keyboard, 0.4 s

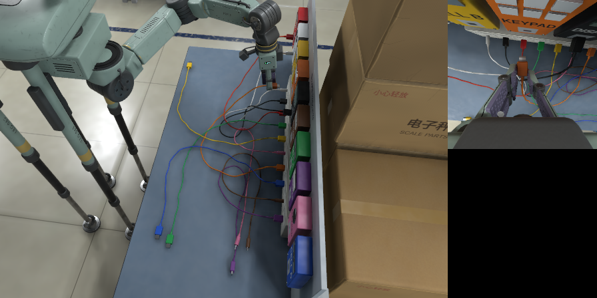R 153 776 804, 16 99 -1, -3 -1 -100, 19. Base. Camera 975, 0 82 57, 100 0 0

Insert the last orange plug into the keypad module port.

> d32 f13 s5 e5 x19
